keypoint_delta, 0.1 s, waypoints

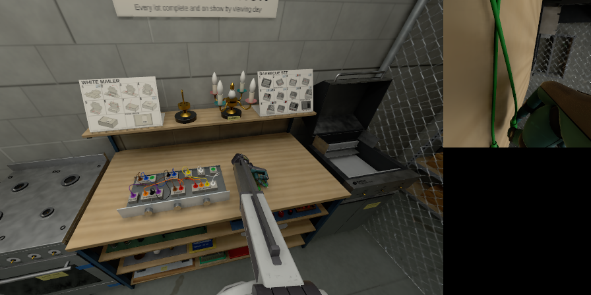R 275 802 650, 36 56 -75, 92 -5 40, 0, tips 14 41 122, 16 63 122, 7 35 76, -8 29 66, -17 31 58. Base. Camera 825, 0 61 79, 100 0 0

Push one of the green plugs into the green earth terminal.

R498499499503502502503502502t501510496i501494499m500499498r500501498l500500501 B500500500
